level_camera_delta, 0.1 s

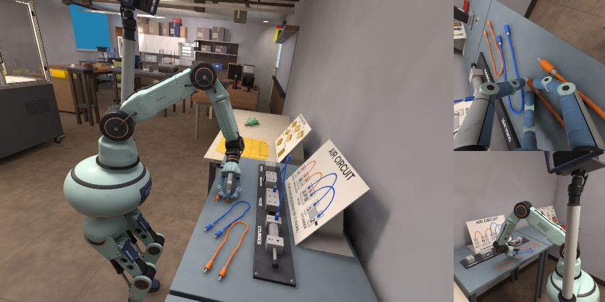R 58 548 765, -7 65 -76, 7 76 64, 16, tips 0 -17 145, 13 8 145, -14 8 145. Base. Camera 572, 4 41 91, 100 -10 0

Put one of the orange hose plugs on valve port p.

R501510497501498499507t500497501i503502502m497502502
